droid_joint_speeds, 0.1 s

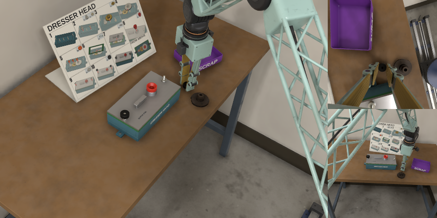R joints 34 55 83 0 42 -101, 781 -509 33, 0 0 -100, -92 40 0, 28. Torso joints 148. Camera 202 599 1249, 35 -57 -74, -81 -58 7

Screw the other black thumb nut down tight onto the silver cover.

[0.00, -0.04, 0.01, 0.00, 0.03, 0.00, 0.90, 0.000]
